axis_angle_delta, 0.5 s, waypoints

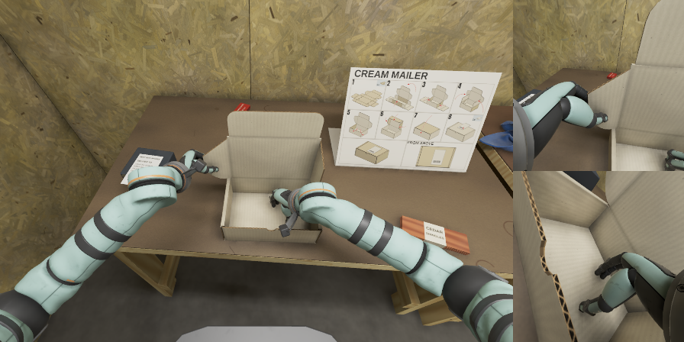R 464 -65 794, 1 0 -100, 88 48 1, 54, tips 12 4 104, 17 69 105, 3 72 105. L 514 109 929, 32 -64 -70, -90 -44 -1, 0, tips 11 -35 104, 18 -47 106, 3 -46 105. Base. Head 0 45. Camera 120 3 1393, 64 0 -77, 0 -100 0

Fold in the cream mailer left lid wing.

right position: 0.0 -0.2 -1.2; rotation: 0.84 -0.53 -0.14 0.3; gripper: 3.9; thumb: 0.1 0.6 0.0; index: 0.0 0.1 0.0; middle: 0.0 -0.1 0.0
left position: -2.0 -3.5 0.5; rotation: -0.02 0.01 1.00 14.9; thumb: 0.1 0.1 0.0; index: 0.0 -0.1 0.0; middle: 0.0 0.0 0.0
base: 0.0 0.0 0.0
head: -0.5 -0.1
